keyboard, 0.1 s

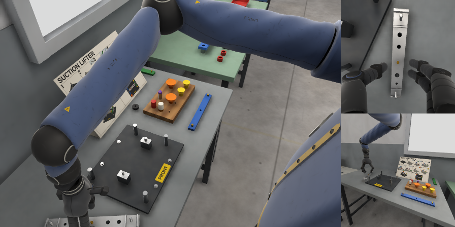R -249 785 343, 0 100 0, 5 0 -100, 52, tips 0 -38 176, 15 36 178, -15 36 178. Base. Camera 856, 0 71 71, 100 0 0

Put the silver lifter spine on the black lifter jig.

> f11 x9 thumb 0 1 0 index 0 -1 0 middle 0 -2 0
